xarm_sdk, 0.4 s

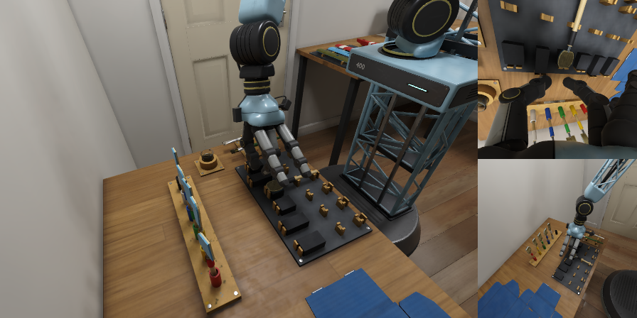R 644 128 94, 9 30 -95, -18 94 28, 21, tips 0 -23 176, 30 124 157, 0 21 178, -30 121 160. Camera 861 539 495, -28 -72 -64, -92 40 -4
arm.set_servo_cartesian([643.6, 128.4, 93.5, 163.7, 8.0, -171.8])
arm.set_gripper_position(114)
arm.move_thumb(0.0, -23.0, 176.5)
arm.move_index(30.3, 124.5, 156.9)
arm.move_middle(0.0, 20.8, 178.2)
arm.move_ring(-30.3, 121.3, 160.0)

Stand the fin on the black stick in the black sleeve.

arm.set_servo_cartesian([598.0, 152.9, 79.6, 163.0, -9.7, -172.9])
arm.set_gripper_position(115)
arm.move_thumb(0.0, -22.9, 176.6)
arm.move_index(30.3, 125.1, 157.3)
arm.move_middle(0.0, 21.0, 178.3)
arm.move_ring(-30.3, 125.7, 155.8)
